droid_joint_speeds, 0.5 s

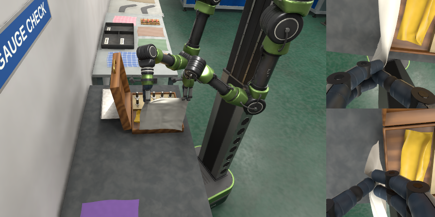R joints -14 6 115 32 -95 136, 484 -61 277, 0 0 -100, -35 -94 0, 0, tips 0 -17 144, 12 -3 145, -12 -3 145. L joints -30 -9 134 43 -110 120, 301 10 288, 0 0 -100, -35 -94 0, 0, tips 0 -2 142, 12 -5 148, -12 -11 142. Torso joints 841. Base. Camera 880 744 1015, -39 -64 -66, -88 47 7

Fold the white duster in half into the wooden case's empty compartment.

[0.00, 0.00, 0.00, 0.00, 0.00, 0.00, 1.00, 0.000, 0.000, 0.000, 0.000, 0.000, 0.000, 0.000, 0.000, 0.000, -0.01, 0.00, 0.00, 0.00, 0.00, 0.00, 1.00, 0.000, 0.000, 0.000, 0.000, 0.000, 0.000, 0.000, 0.000, 0.000, 0.000, -0.017, -0.054, 0.000]
